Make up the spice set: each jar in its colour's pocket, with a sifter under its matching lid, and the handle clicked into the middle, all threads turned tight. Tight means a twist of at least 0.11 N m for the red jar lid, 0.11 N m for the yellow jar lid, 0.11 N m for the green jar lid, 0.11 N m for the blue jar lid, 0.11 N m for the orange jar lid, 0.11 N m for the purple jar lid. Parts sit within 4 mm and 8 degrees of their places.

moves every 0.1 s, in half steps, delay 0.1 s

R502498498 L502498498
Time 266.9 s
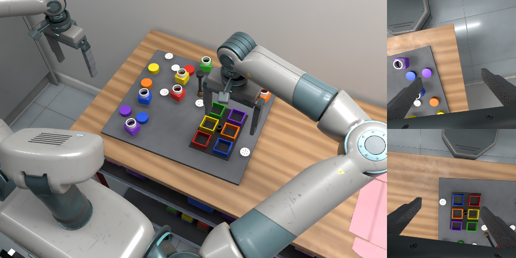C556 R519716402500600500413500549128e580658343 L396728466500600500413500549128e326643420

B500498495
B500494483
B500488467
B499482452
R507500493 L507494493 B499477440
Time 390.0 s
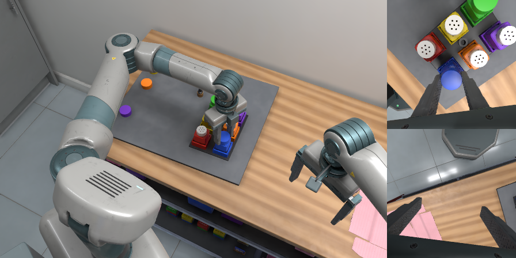C556 R568716344500600500440500580128e599657265 L517766420500600500591500541042e440702455

L498502498500646500500
L500502498500646500500
L500502498500646500500
L500502498500646500500
L500502498500646500500e502492502
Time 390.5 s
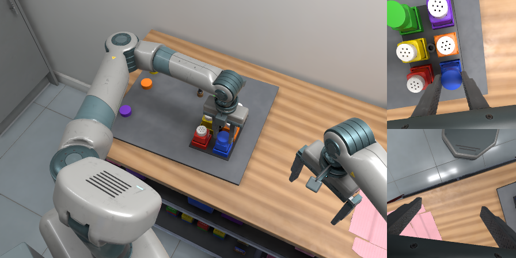C556 R568716344500600500440500580128e599657265 L517766420500600500580500440042e440701455

L498502498500646500500
L498502498500646500500
L498502498500644500500
L500502498500608500500
L500502498500562500500
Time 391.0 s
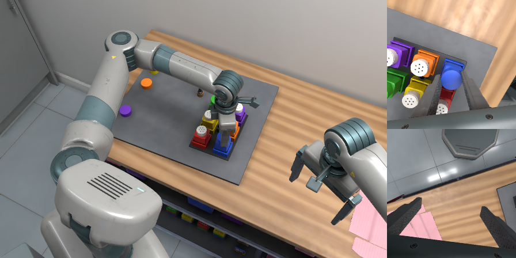C556 R568716344500600500440500580128e599658265 L517766420500600500490500401042e440700455

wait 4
L500498498
hold
hold
hold
L500500498500498500510
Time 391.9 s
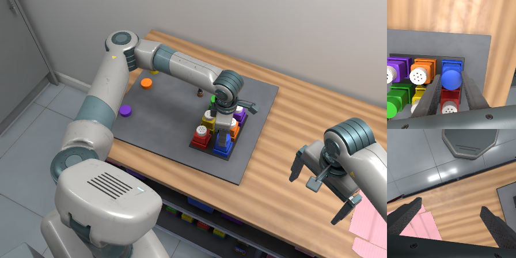C556 R568716344500600500440500580128e599658265 L517766420500600500480500402042e440700455

L498500498502486500500
L498500498502448500500
L497500496502404500500
L499500496500372500500
L499498496500360500500e504506499
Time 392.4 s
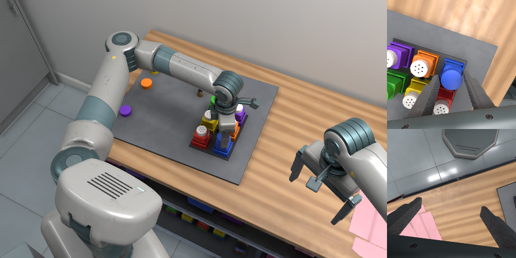C556 R568716344500600500440500580128e599658265 L517767419500600500524500403052e440701455

L500498498500356498500
L500496498500354500500
L498498498500354500500e502502500
L500498498500354500500
L500498498502354500500
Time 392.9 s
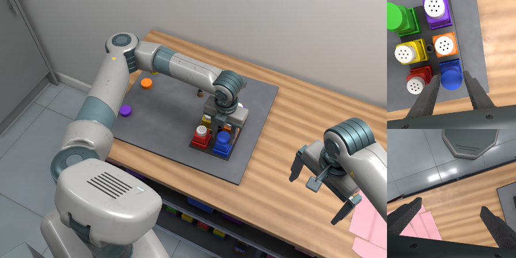C556 R568717344500600500440500580128e599658265 L517767420500600500597500474052e440702455

L500498498502354500500
L498498498500356500500
L498498498500356500500e502502500
L498498498500354500500
L500498498500354500500
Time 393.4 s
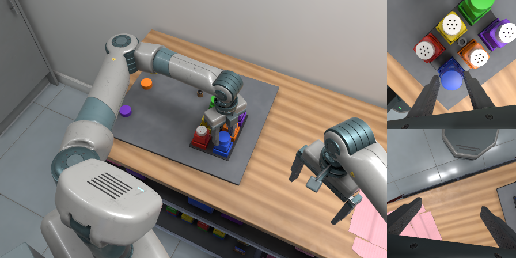C556 R568716344500600500440500580128e599658265 L517767420500600500577500564052e440703455

L500498498500354500500
L500498498500354500500
L500498498500354500500e504502499
L500498498500356500500
L500496498500356500500
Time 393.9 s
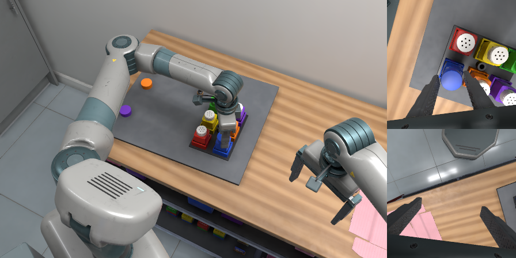C556 R568716344500600500440500580128e599658265 L517767420500600500470500595052e440704455

L500496498500354500500
L500498498500364500500
L498500498500406500500
L498500498500452500486
L500498498500488500500
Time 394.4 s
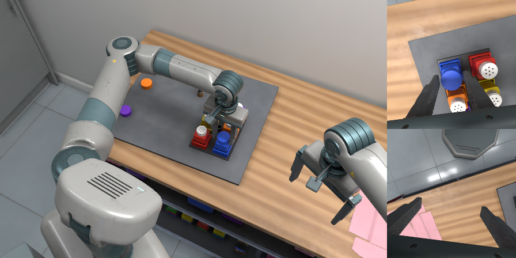C556 R568716344500600500440500580128e599658265 L517767420500600500410500544052e440705455

L500498498500514500500e506494499
L500498498500556500500
L500498498500600500500
L500498498500630500500
L500498498500642500500
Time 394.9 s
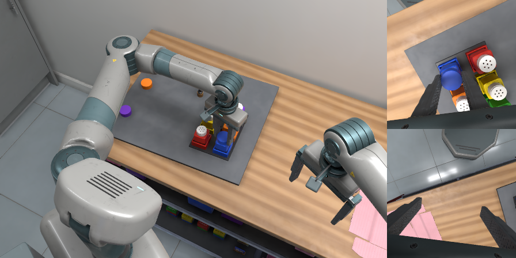C556 R568716344500600500440500580128e599657265 L517767420500600500437500578043e440704455

L500498498500644500500e502492502
L500498498500646500500
L500498498500646498500
L500498498500646498500
L500498498500644500500
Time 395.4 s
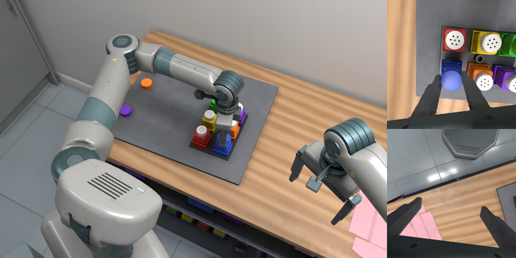C556 R568716344500600500440500580128e599658265 L517767420500600500528500596043e440703455

L499498496500644500500e506494499
L500498498500644500500
L498498498500646500500
L498498498500646500500
L498498498500646500500
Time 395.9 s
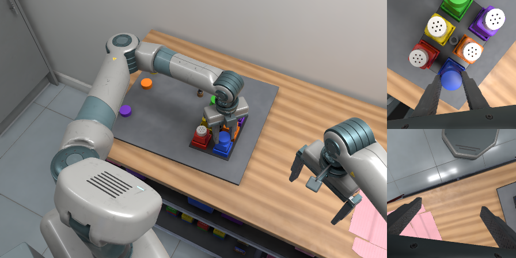C556 R568716344500600500440500580128e599657265 L517767420500600500599500512043e440702455

L498498498500646500500e500490502
L498498498500646500500
L500498498500644500500
L500498498500644500500
L500498498500646500500
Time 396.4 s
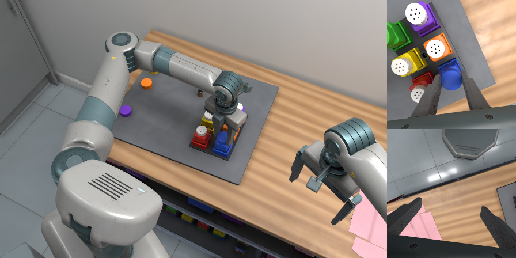C556 R568716344500600500440500580128e599658265 L517767420500600500559500419043e440701455

L498498498500646500500
L498498498500632500500e502496500
L500498498500588500500
hold
hold
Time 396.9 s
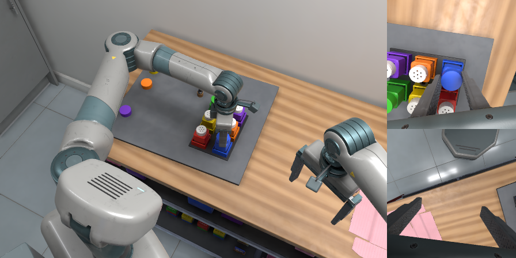C556 R568716344500600500440500580128e599658265 L517767420500600500484500401043e440701455

hold
hold
L498498498502504500510
hold
hold
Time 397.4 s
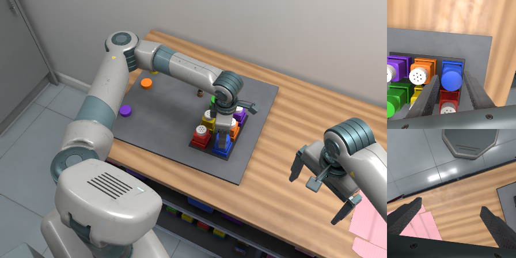C556 R568716344500600500440500580128e599658265 L517767420500600500482500402053e440701455

hold
L500494498
L500476498
L497452505500496500507
L492422522500486500500
L483402548500472500500
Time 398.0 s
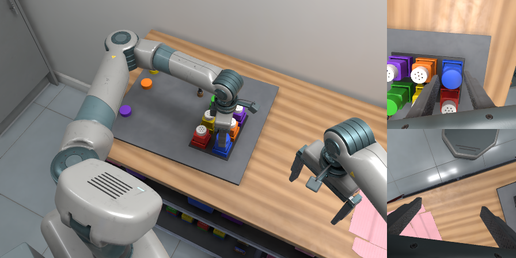C556 R568716344500600500440500580128e599658265 L517764420500600500481500402061e440699455

L469402583500450500500
Re501504504 L458418614500430500500e434460504
L451440638500412500500e425470502
L447460648500402500500
L445476653500398500500
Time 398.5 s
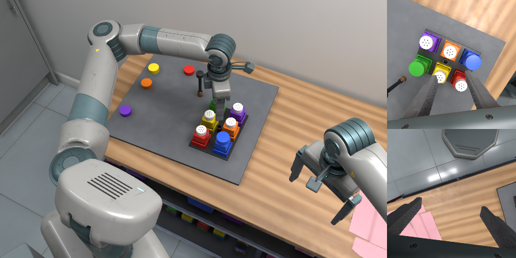C556 R568716344500600500440500580128e599658265 L510745441500600500526500403060e425690456

L446490655500396502500
L446500657502396502500
L446512655502396502500e471502497
L445522653504396501500
L447534650504396501500
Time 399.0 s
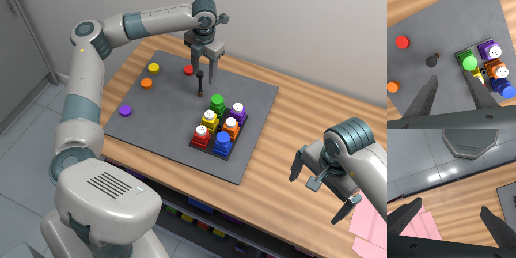C556 R568716344500600500440500580128e599658265 L500744471500600499581499442060e417690456

L448552646504396501500
L453570639504396499500
L458590622502398500500
L466604600504404501500
L476606570504418501500e533540502
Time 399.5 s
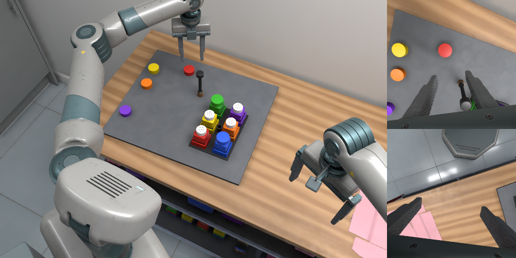C556 R568716344500600500440500580128e599658265 L489756502501600499599500515060e418694456

L487596541504434501500e524534499
L494572520504454501500
L497550505502470500500
hold
hold
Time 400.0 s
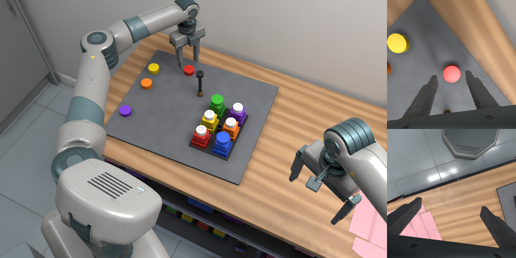C556 R568716344500600500440500580128e599658265 L486774512500600500581500558060e422701456

hold
hold
hold
L501518496
L501536496
L501544496
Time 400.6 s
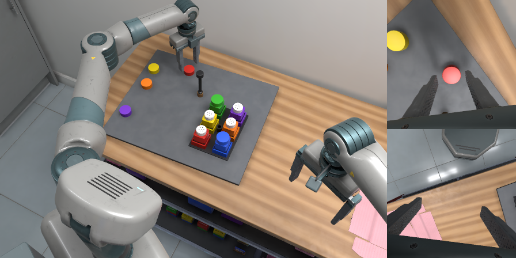C556 R568716344500600500440500580128e599658265 L486776512500600500580500560060e421702456

L502536498
hold
hold
L500498498
L500498498500500500478
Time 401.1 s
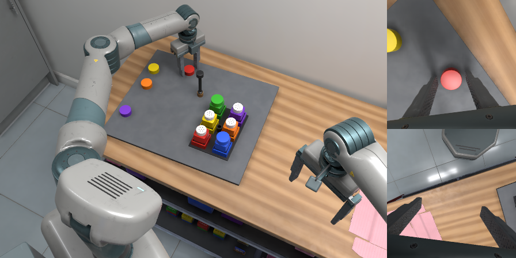C556 R568716344500600500440500580128e599658265 L487783512500600500580500560060e422705456

hold
hold
hold
L499496496
L499486496
L499474492500498500500
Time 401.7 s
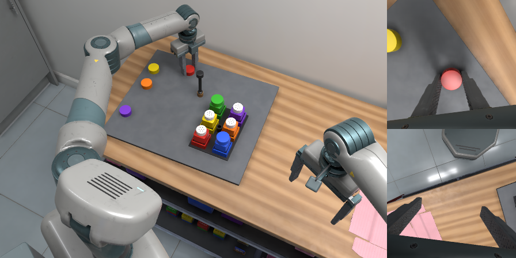C556 R568716344500600500440500580128e599658265 L486783512500600500580500560043e423705456

L496458478500486500500
L492448459500470500500
L489442429500446500500
L485442407500422500500e434472494
L486448395500406500500
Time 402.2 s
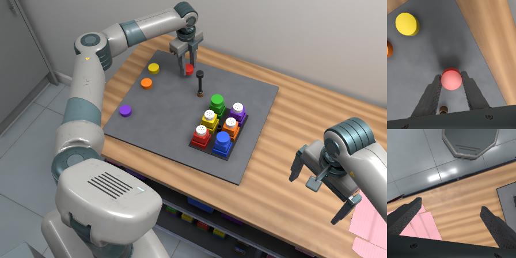C556 R567716344500600500440500580128e599658265 L485774502500600501561499579043e413701455

L492456392498398500500
L496464393498394500500
L500466394498392500500
L504468393498392500500
L508470393498392500500
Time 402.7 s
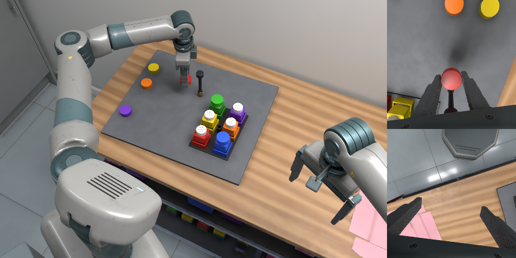C556 R568716344500600500440500580128e599658265 L484766480500600501489499599043e403698453

L512472392498394498500e494490499
L516476393498392498500
L521478394498392498500
L525480394498392500500
L529482395498394500500
